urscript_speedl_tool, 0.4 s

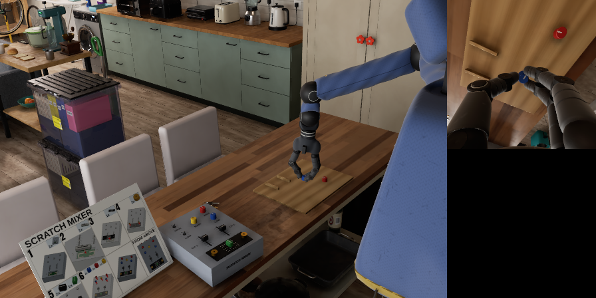R 286 1011 1750, -6 100 2, 93 6 -37, 8, tips 0 -16 176, 15 13 177, -15 16 178. Base. Camera 1087, -2 45 89, 100 5 0

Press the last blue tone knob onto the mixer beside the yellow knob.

speedl(in_tool([-0.082, -0.049, -0.156, 0.81, -0.08, -0.21]), a=5)
rq_move(255)
set_thumb([0.000, 0.003, 0.000])
set_index([0.000, -0.003, -0.001])
set_middle([0.000, 0.000, 0.000])
set_base([0.000, 0.000, 0.002])
